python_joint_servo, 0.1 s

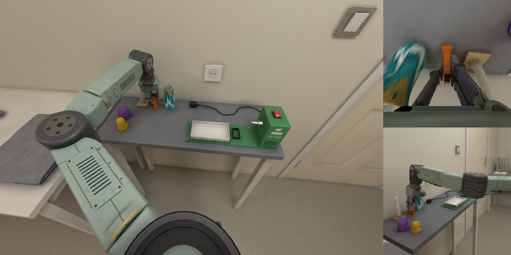R joints -46 97 88 73 92 76 158, 916 88 54, 34 -4 -94, 11 99 0, 11. Torso joints 592. Base. Head -8 46. Camera 236 -11 523, 69 -10 -72, -14 -99 0
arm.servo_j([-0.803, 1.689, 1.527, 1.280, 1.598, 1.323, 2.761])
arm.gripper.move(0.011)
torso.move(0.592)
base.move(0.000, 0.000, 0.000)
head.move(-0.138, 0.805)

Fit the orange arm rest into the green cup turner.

arm.servo_j([-0.802, 1.699, 1.521, 1.276, 1.590, 1.332, 2.763])
arm.gripper.move(0.000)
base.move(0.000, 0.000, 0.001)
